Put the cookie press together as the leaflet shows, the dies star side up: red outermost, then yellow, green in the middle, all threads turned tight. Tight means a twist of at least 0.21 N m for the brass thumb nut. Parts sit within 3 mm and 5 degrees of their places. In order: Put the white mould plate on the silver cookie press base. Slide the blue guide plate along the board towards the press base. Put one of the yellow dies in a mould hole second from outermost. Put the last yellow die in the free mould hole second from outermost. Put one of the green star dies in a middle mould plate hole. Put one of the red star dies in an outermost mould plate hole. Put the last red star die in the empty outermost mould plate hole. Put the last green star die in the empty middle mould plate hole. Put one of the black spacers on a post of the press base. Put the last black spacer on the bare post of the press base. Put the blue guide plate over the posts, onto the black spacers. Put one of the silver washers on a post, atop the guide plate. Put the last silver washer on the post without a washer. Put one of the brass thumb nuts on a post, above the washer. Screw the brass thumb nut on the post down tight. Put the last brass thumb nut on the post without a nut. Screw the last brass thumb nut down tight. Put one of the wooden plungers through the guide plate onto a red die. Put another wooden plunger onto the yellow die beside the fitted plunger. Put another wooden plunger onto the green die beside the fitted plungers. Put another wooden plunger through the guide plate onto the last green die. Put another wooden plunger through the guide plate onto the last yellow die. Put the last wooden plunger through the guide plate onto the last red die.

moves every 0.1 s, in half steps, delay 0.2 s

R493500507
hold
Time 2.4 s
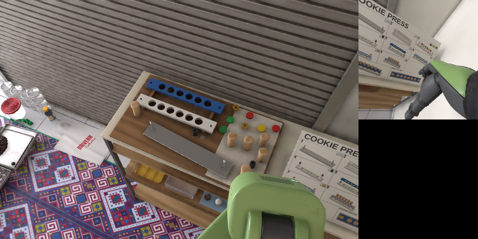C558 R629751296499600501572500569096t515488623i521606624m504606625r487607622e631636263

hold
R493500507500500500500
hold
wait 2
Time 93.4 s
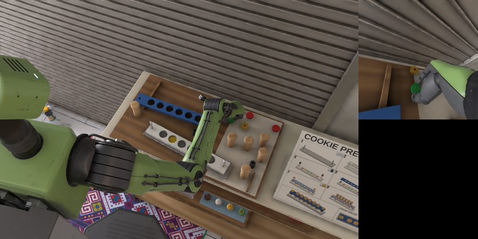C558 R542793433500600500583500556015t515526624i515569625m506543572r490540564e496744349

Rm500500497
R499502501m500500497r500501498
R499494501
R494482500500502500500
R473470496500498500500
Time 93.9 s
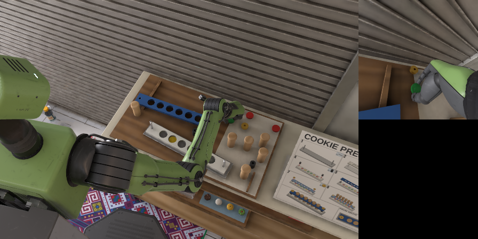C558 R542793432500600500583500556015t515526624i515569625m506543567r490541560e496744349

R448462487499492499500
R424466477499486499500
R407476466497480500500
R400480459499478501500
R401478455499478501500
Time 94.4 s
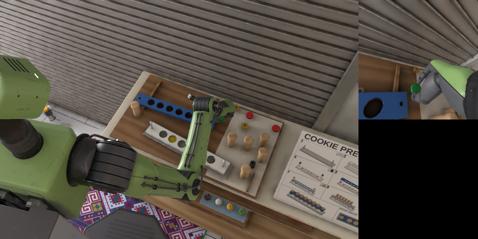C558 R529784428501600499579500562015t515526624i515569625m506543567r490541560e494747343

R405476450499478501500
R407474446500480503500
R411470442501480501500
R417474439501480501500
R428506442500480503500
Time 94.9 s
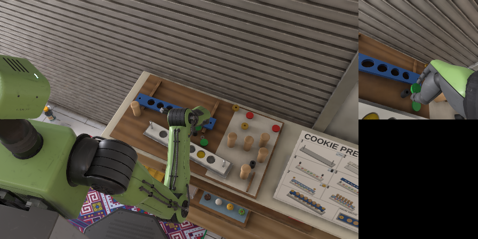C558 R504776414500600500565500576015t515526624i515569625m506543567r490541560e484753327

R442538453500480503500
R466552475500486503500
R486552491499492501500
R494534500
R497514503
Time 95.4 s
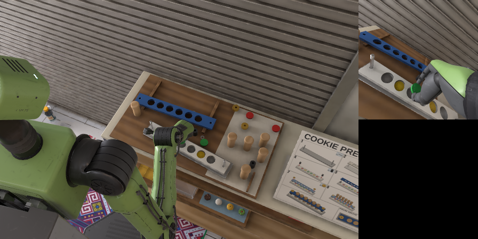C558 R490781402500600500552500585015t515526624i515569625m506543567r490541560e475754310

hold
hold
hold
R500506500
R501510499
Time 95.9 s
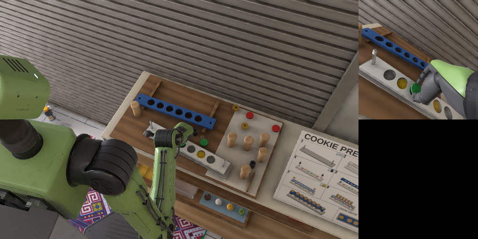C558 R490784402499600500551501586015t515526624i515569625m506543567r490541560e473755310

R500512497
R499512499
hold
R500504500501500499500
Rt501506499i500494499m500501499r500500499
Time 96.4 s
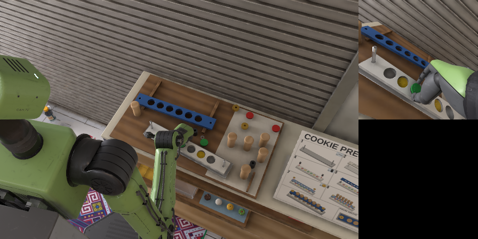C558 R490786402499600500551501586015t515526624i515569625m506543567r490541560e473754309

hold
R499502501500500500500
hold
Rt501504499i501495499
Rt500501500i500498500
R499504499t500499500i500501500
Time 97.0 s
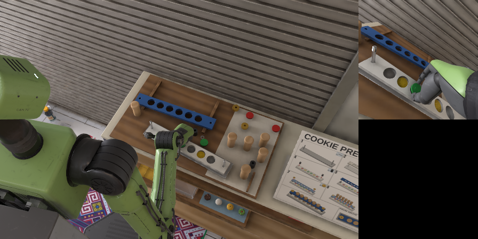C558 R490786402499600500551500586015t516526624i515569625m506544566r490541559e473754308

Rt500498500i500502500
Rt500497500i500504500
Rt500496500i500505500
Rt500495500i500506500m500499504r500499503
Rm500500506r500499505
R499502501i500501500m500500506r500499505
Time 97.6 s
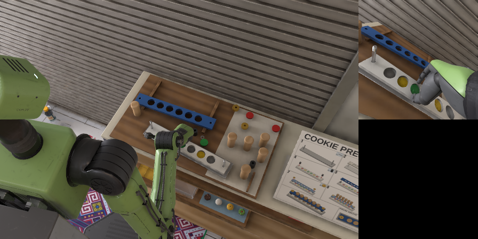C558 R490786402499600500551500586021t516523625i515572625m506544566r490541559e473754308

Ri500498500m500500504r500500504
Rm500500503
hold
R499498501t499500500
R503474506500504500500
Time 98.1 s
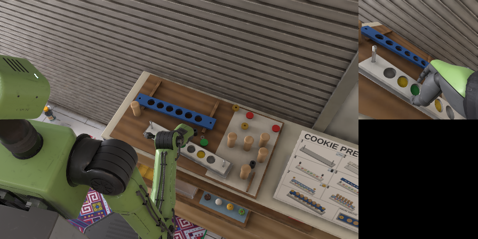C558 R490786402499600500551500586025t516519625i515575625m506543574r490540565e473754308

R510454513500510500500
R535468533500516500500
R561494555500520500500
R575514564500522500500
R581522564500522500500
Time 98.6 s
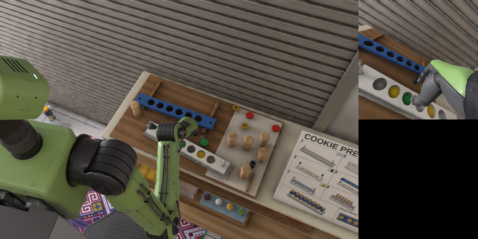C558 R496779407499600501558500581025t515519625i515574625m506544574r490540566e477754314

R583522558501522499500
R585518554503522497500
R588512548504522499500
R592508547504524499500
R595506541504526501500
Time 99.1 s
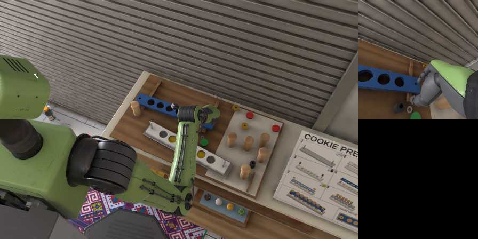C558 R518784423499600501574500567025t515519625i515574625m506544574r490540566e487752332

R596502537506526500500
R598496533506526500500
R600492527506528500500
R599494520507528501500
R592498513507526501500
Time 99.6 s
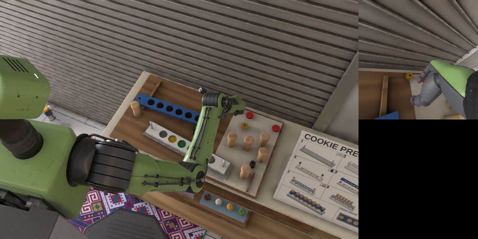C558 R544784434499600505588499547025t515519625i515574625m506544574r490540566e497744348

R566510507506518503500
R538522501504508501500
R516518499
hold
hold
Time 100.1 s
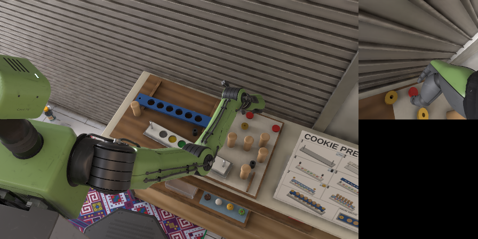C558 R562786438498599510595499532025t515519625i515574625m506544574r490540566e504735359

R500504500
hold
hold
hold
R499518501500498500500
R500534500500496500500
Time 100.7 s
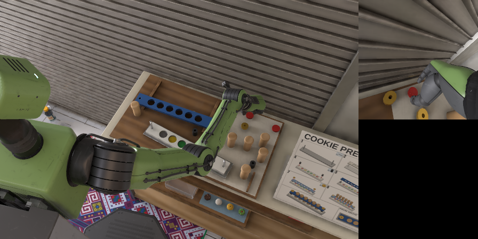C558 R562786437498599511595499532025t515519625i515574625m506544574r490540566e504735359

R501538501500494500500
R501532501
R499520501500498500500
hold
Rt501500500
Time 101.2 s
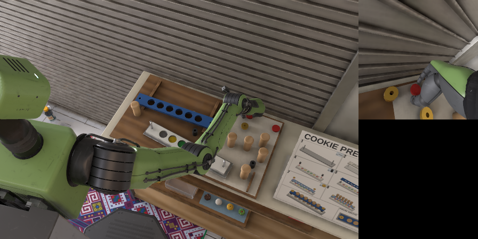C558 R562793437498599510594499535025t515519625i515574625m506544574r490540566e503735360

hold
hold
Rt501505500i500495500
hold
Ri500495500
Rt501505500i500495500
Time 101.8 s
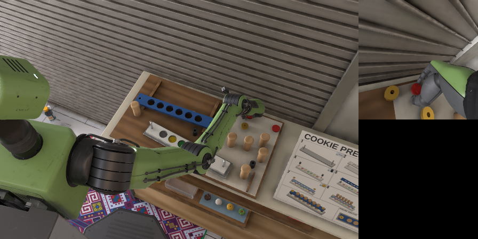C558 R562793437497599510594499535023t514520624i515572625m506544574r490540566e503735360

Rt501506500i500495500
Ri500495500
Rt501507500i500495500
Rt501505499i500497499
Rt502509498i501494498m500500498r500500498
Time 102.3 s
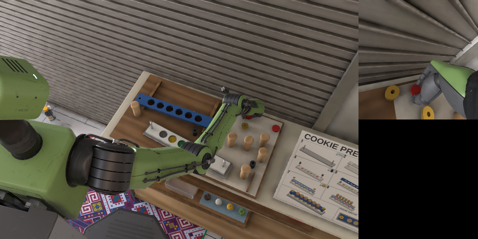C558 R562793437497599510594499535018t514521625i515566626m506544574r490540566e503735360

Rm500500497r500500497
Rt502511498m500500497
R503504500m500500497r500500497
Rm500500497r500500497
Ri500494499m500500497
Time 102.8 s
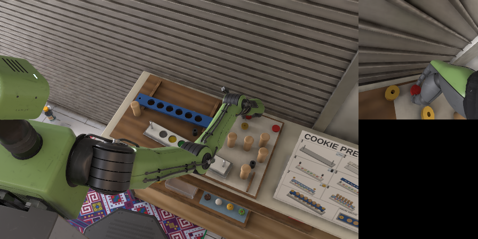C558 R562793437497599510594499535017t514522625i516564625m506544571r490540563e503735360

R500498500
R500490500500502500500m500500498r500501499
R487478504500500500500
R462470510499494499500t500507499
R432474514497486500500
